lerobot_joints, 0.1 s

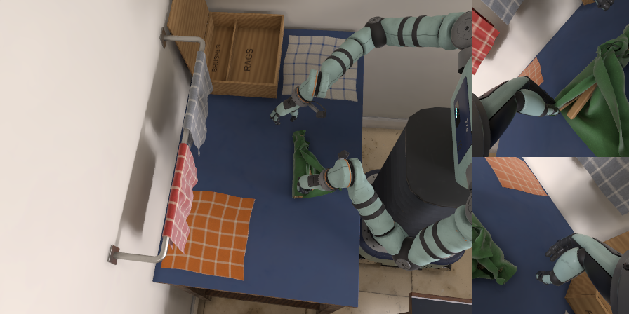R joints 51 36 -45 98 57 -87 68, 555 -104 66, -1 0 -100, 97 25 -1, 32, tips 13 17 105, 18 62 105, 4 62 105. L joints 26 17 -27 117 37 -116 80, 470 122 54, 3 0 -100, -100 -9 -3, 0, tips 10 -34 105, 15 -42 105, 3 -40 106. Torso joints 236. Base. Camera 519 560 1364, 13 -37 -92, -99 -12 -9
{"right_j1.pos": 51.0, "right_j2.pos": 36.3, "right_j3.pos": -45.0, "right_j4.pos": 98.0, "right_j5.pos": 57.1, "right_j6.pos": -86.6, "right_j7.pos": 68.5, "right_grip.pos": 40, "right_thumb_x.pos": 12.8, "right_thumb_y.pos": 17.0, "right_thumb_z.pos": 104.6, "right_index_x.pos": 17.8, "right_index_y.pos": 61.8, "right_index_z.pos": 105.2, "right_middle_x.pos": 3.6, "right_middle_y.pos": 61.5, "right_middle_z.pos": 105.2, "left_j1.pos": 25.8, "left_j2.pos": 16.6, "left_j3.pos": -27.4, "left_j4.pos": 117.0, "left_j5.pos": 36.6, "left_j6.pos": -116.1, "left_j7.pos": 80.0, "left_grip.pos": 0, "left_thumb_x.pos": 10.2, "left_thumb_y.pos": -34.2, "left_thumb_z.pos": 105.4, "left_index_x.pos": 15.0, "left_index_y.pos": -42.4, "left_index_z.pos": 105.4, "left_middle_x.pos": 2.9, "left_middle_y.pos": -39.7, "left_middle_z.pos": 106.3, "t1.pos": 236.2, "forward.pos": 0.0, "left.pos": 0.0, "turn_left.pos": 0.0}

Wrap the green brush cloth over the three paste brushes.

{"right_j1.pos": 51.0, "right_j2.pos": 36.3, "right_j3.pos": -45.0, "right_j4.pos": 98.0, "right_j5.pos": 57.1, "right_j6.pos": -86.6, "right_j7.pos": 68.5, "right_grip.pos": 40, "right_thumb_x.pos": 13.0, "right_thumb_y.pos": 16.7, "right_thumb_z.pos": 104.6, "right_index_x.pos": 17.8, "right_index_y.pos": 61.5, "right_index_z.pos": 105.8, "right_middle_x.pos": 3.6, "right_middle_y.pos": 61.3, "right_middle_z.pos": 105.8, "left_j1.pos": 28.0, "left_j2.pos": 14.9, "left_j3.pos": -24.6, "left_j4.pos": 114.9, "left_j5.pos": 40.3, "left_j6.pos": -119.2, "left_j7.pos": 79.4, "left_grip.pos": 0, "left_thumb_x.pos": 14.2, "left_thumb_y.pos": -52.5, "left_thumb_z.pos": 98.5, "left_index_x.pos": 16.5, "left_index_y.pos": -31.8, "left_index_z.pos": 101.7, "left_middle_x.pos": 3.9, "left_middle_y.pos": -32.9, "left_middle_z.pos": 102.4, "t1.pos": 236.2, "forward.pos": -0.1, "left.pos": -0.2, "turn_left.pos": 0.0}
